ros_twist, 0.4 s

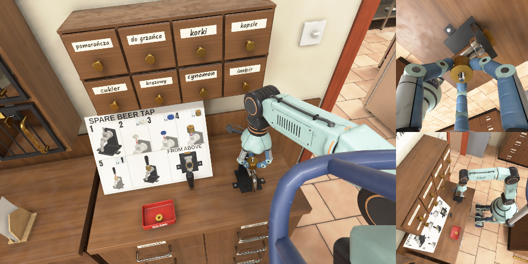R 467 48 132, 0 0 -100, 17 -99 0, 28, tips 0 -22 146, 19 11 146, -19 11 146. Base. Camera 65 345 746, 69 -20 -69, -33 -94 -6

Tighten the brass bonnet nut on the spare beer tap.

twist: {linear: {x: 0.001, y: 0.001, z: 0.000}, angular: {x: 0.00, y: 0.01, z: -2.04}}
gripper: {position: 0.013}
thumb: {thumb_x: 0.000, thumb_y: 0.000, thumb_z: 0.000}
index: {index_x: 0.000, index_y: 0.000, index_z: 0.000}
middle: {middle_x: 0.000, middle_y: 0.000, middle_z: 0.000}
cmd_vel: {linear: {x: 0.000, y: 0.000}, angular: {z: 0.000}}
